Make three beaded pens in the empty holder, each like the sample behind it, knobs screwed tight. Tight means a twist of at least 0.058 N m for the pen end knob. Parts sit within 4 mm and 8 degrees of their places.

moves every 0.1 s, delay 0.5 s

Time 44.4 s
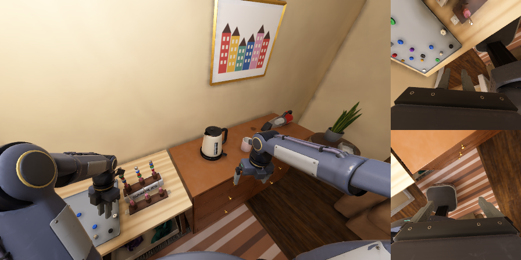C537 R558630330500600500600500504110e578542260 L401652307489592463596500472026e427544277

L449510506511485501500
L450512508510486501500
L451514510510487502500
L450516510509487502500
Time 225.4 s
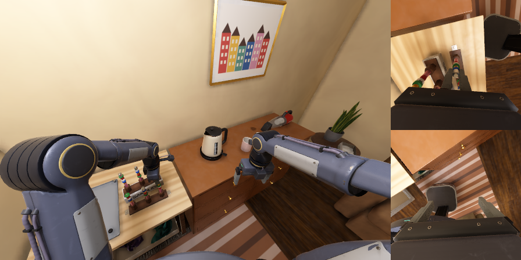C537 R558630329500600500600500504110e577542259 L451655348499600501497501400015e437548289

L500500499500552501500
L500501499499551501500
L499501499499535501500e495501499
L499501499500513501500
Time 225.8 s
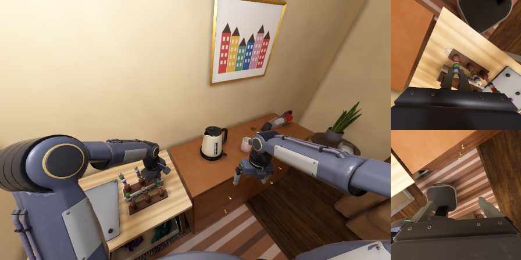C537 R558630329500600500600500504110e577542259 L451656348499600502426501433015e431549289

hold
L500501499500500500500
hold
hold
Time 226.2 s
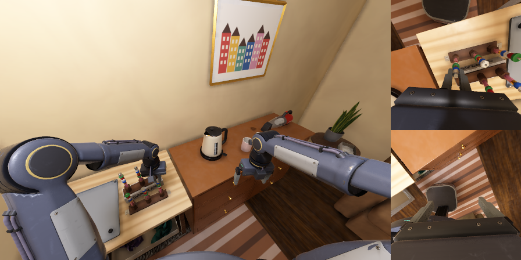C537 R558630329500600500600500504110e577542259 L451656348500600502400500496015e426550289

hold
hold
L499500499500500501510
hold
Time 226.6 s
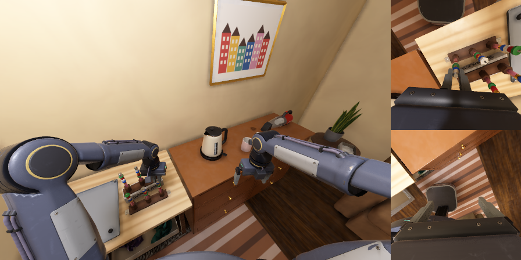C537 R558630329500600500600500504110e577542259 L451656348500600502400500498015e426550289

L499501499500500500500
hold
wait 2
L501500499500492500500
L500500499500471500500
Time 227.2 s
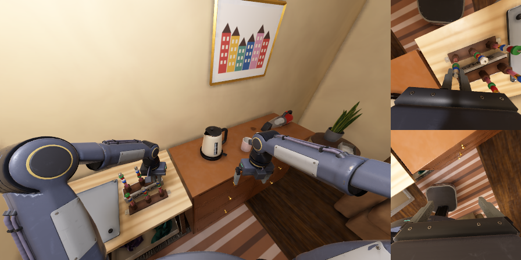C537 R558630329500600500600500504110e577542259 L451656348500600502400500498025e426550289

L500501499500453500500
L500501499501448499500
L500501499501448499500
L500501499500447499500
L500501499500447499500e516496497
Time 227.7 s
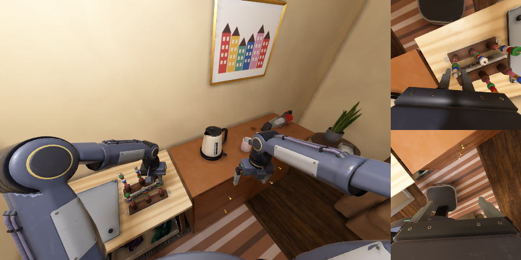C537 R558630329500600500600500504110e577542259 L451655348499600502401500487025e428550289

L500500499500447499500
L500500499500447499500
L499501499500448499500
L500501499500448499500
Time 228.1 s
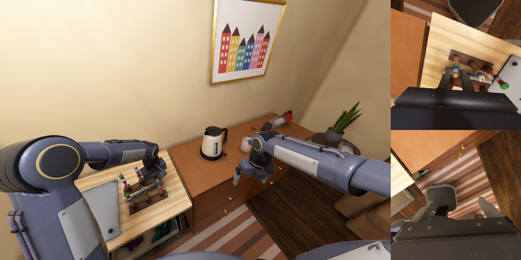C537 R558630329500600500600500504110e577542259 L451656348499600502439501421025e433549289

L500501499500447499500
L500501499500447500500e519497498
L500501499500446499500
L500501499500447499500
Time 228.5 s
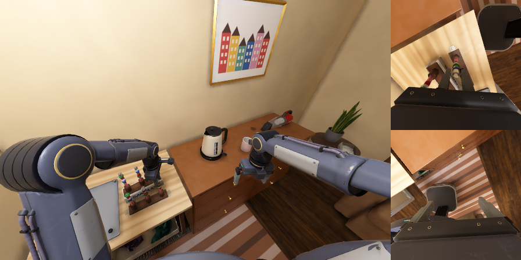C537 R558629329500600500600500504110e577542259 L451655348500600501515501401025e439547288

L499501499500447499500
L500500499500448499500e521500497
L500501499500448499500
L500501499500448499500
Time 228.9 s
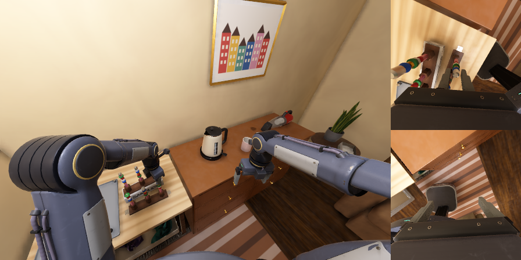C537 R558630329500600500600500504110e577542259 L451656348500600501582501443025e447546288

L500501499500446499500
L500501499500446499500
L499501499500448499500
L499501499500448499500e527506499
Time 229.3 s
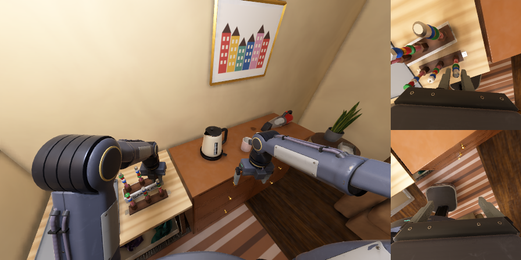C537 R558630329500600500600500504110e577542259 L451655348500600502598499520025e456547287

L500501499500448499500
L500501499500447499500
L499501499500447499500
L499501499500455500500
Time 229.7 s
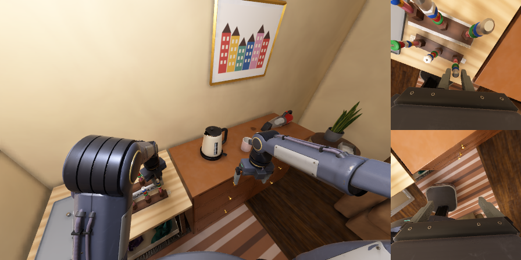C537 R558630329500600500600500504110e577542259 L451655348500600502552498585025e465548287

L500501500500477500500
hold
hold
hold
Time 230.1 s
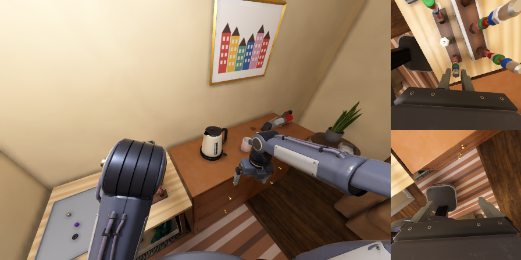C537 R558630329500600500600500504110e577542259 L451655347500600502475498597025e477553288

L500501499500500500475
hold
hold
hold
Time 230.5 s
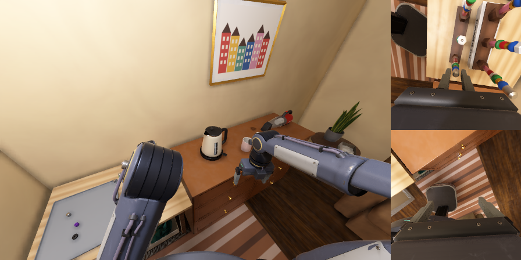C537 R558630329500600500600500504110e577542259 L451656348500600502447498585025e480554288

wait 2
L499501499501508500500
L499501499501529500500
L499501499500546501500
L499501499500552501500e478490497
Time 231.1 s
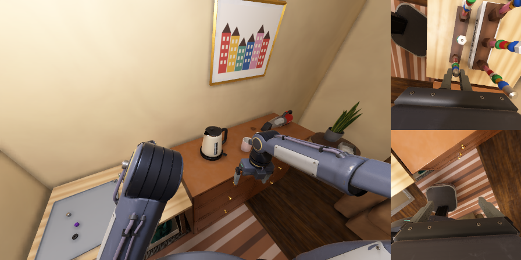C537 R558630329500600500600500504110e577542259 L451656348500600502447498585015e480554288

L499501499500553501500
L499501499500552501500
L499501499500553501500
L499500499501553501500
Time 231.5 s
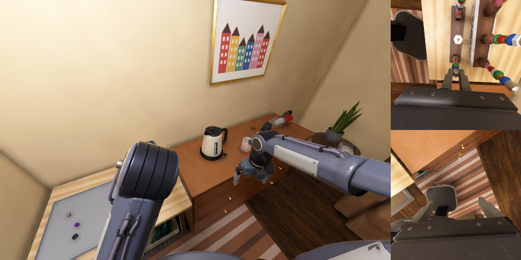C537 R558630329500600500600500504110e577542259 L451656348500600502473498596015e474551288

L499500499501554501500
L499501500500553501500
L499501500500553501500
L500500499500553501500e482497497
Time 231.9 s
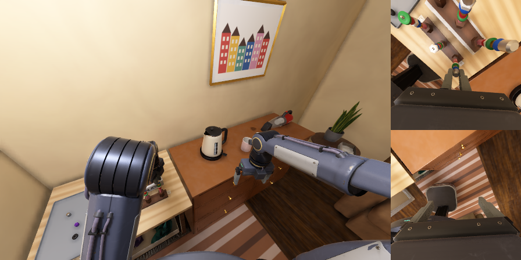C537 R558630329500600500600500504110e577542259 L451656348500600501551499586015e463548288

L500500499501553501500
L499501499501553501500
L499501499500554501500
L499501499500553501500
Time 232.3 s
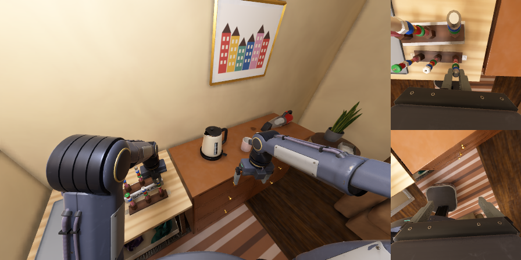C537 R558630329500600500600500504110e577542259 L451656348500600501597499522015e453547288

L499500499501552502500
L499500499501553502500
L500500500500554501500e488501499
L500501500500553501500
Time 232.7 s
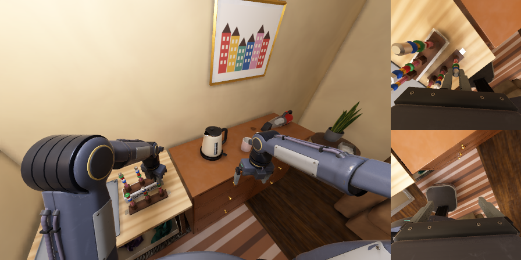C537 R558630329500600500600500504110e577542259 L451656348501600501583500444015e444547288

L500501499501554501500
L500501499501554501500
L499501499500548501500
L499501499500534501500
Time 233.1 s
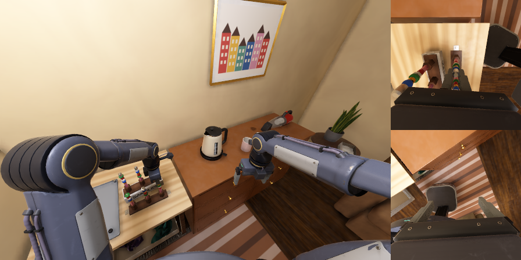C537 R558630329500600500600500504110e577542259 L451656348500600501518501402015e438548289

L500501499500483500500
hold
hold
hold
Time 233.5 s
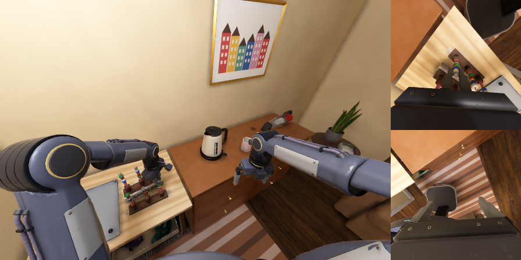C537 R558630329500600500600500504110e577542259 L451656348499600502442501418015e432549289

hold
hold
L501501498500500499510
hold
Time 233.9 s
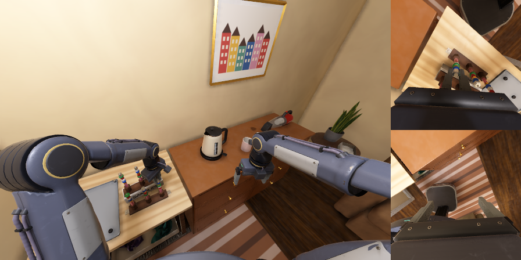C537 R558630329500600500600500504110e577542259 L451656348499600501448501414015e433549289

hold
L500501499
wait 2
L499498499
L499484499
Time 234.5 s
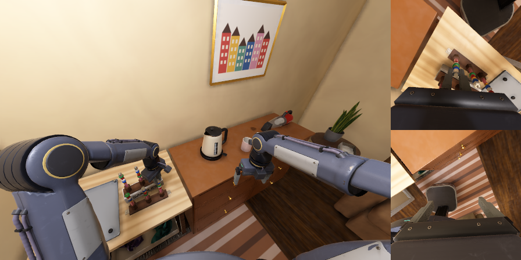C537 R558630329500600500600500504110e577542259 L451656348499600501448501415015e433549289

L498470497
L491465489
L480470480
L467487476500496500500
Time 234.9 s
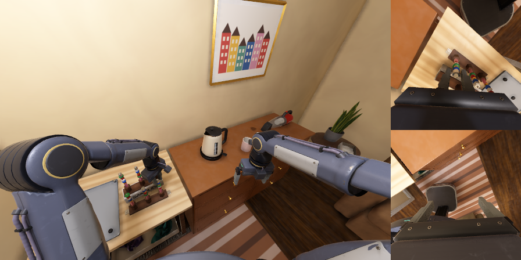C537 R558630329500600500600500504110e577542259 L451656348500600501448501415025e432549289

L458505475500491500500
L453514477500489500500
L452516480500487501500
L450517483500485501500
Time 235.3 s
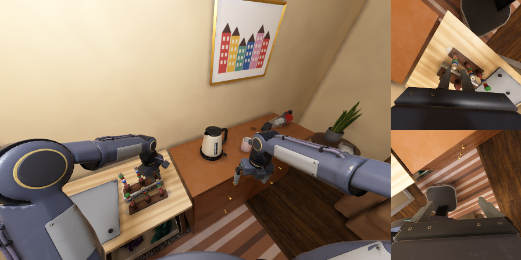C537 R558630329500600500600500504110e577542259 L448643345500600502448501415025e428544277

L450516485500485500500
L451515487500484500500
L449515488500483500500
L451515489500483501500
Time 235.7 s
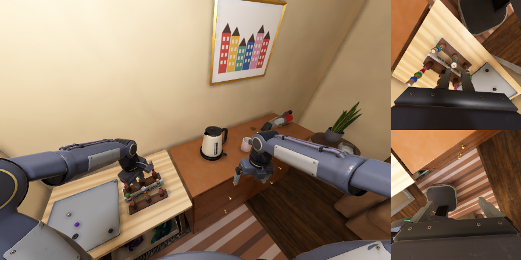C537 R558630330500600500600500504110e577542260 L430644335500600502460501408025e422543269

L451515490500482501500e495505511
L450515491500482500500
L449515492500482500500
L448515493500482500500
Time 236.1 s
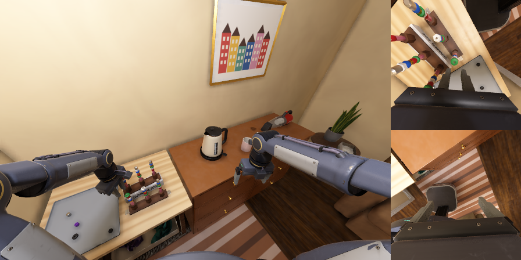C537 R558630330500600500600500504110e578542260 L408651329500600501483501401025e418545269

L450515494500483500500
L450516494500483500500
L451517495500484500500
L451518496500484500500
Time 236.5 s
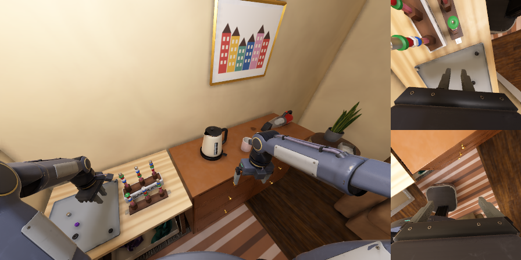C537 R558630330500600501600500504110e577542260 L386658326499600501510501401025e414549276

L451520497501485500500
L453525497501486501500
L459529498501488501500
L473529499500491500500
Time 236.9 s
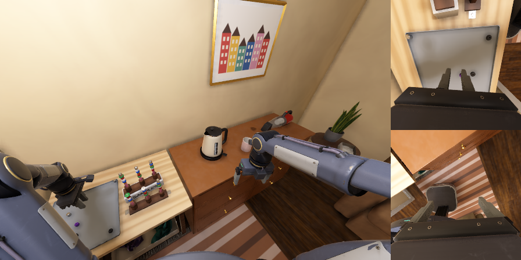C537 R558630329500600501600500504110e578542259 L363664323500600500536500407025e405557284

L484526499500494500500
L494515500501497501500
hold
L502500499
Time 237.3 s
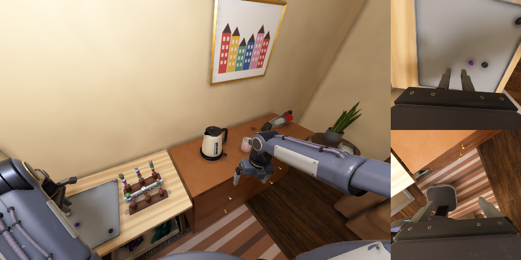C537 R558630329500600501600500504110e578542259 L342674322500600500556500417025e394571290

hold
hold
hold
hold
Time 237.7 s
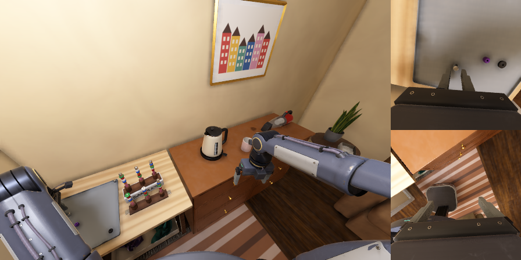C537 R558630329501600500600499504110e578542259 L336683323500600501562501422025e390578292

L502500500
hold
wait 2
L501508499499500500500
L501516499
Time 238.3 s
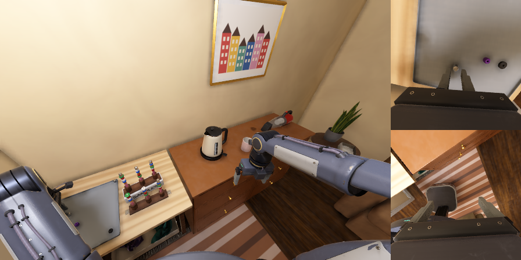C537 R558630329501600500600499504110e578542259 L336683322500600501562501422025e391577292

L500519499e499510507
L500516499e499508506
L501509499
hold
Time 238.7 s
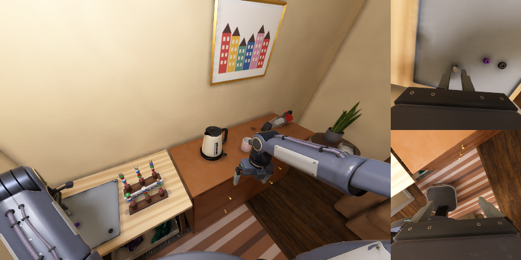C537 R558630329501600500600499504110e578542259 L336684323500600500562500422025e390578293

hold
L501500500500500500475
hold
hold
